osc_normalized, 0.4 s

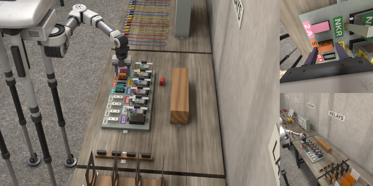R 571 131 56, 0 -1 -100, 100 0 0, 58. Base. Camera 854 -1577 1312, -8 77 -63, 100 10 -1

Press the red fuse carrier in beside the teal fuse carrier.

[0.180, 0.001, 0.372, 0.001, -0.003, -0.041, 0.28, 0.000, 0.000, 0.000]
